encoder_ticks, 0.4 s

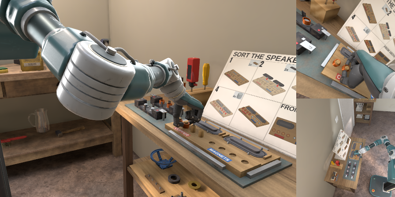R joints 28 63 -48 112 33 -58 51, 510 -253 27, 1 0 -100, 100 0 1, 10, tips 18 29 106, 18 63 108, 7 45 65, -10 42 58, -21 41 52. Torso joints 727. Base. Camera 58 -802 334, 46 84 -28, 88 -48 0
2366,2761,1500,3326,2419,1390,2627,10,18,29,106,18,63,108,7,45,65,-10,42,58,-21,41,52,727,0,0,2048

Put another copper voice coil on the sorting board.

2364,2759,1499,3324,2417,1393,2627,0,17,31,105,19,59,106,7,45,65,-10,43,58,-21,41,52,727,0,0,2048
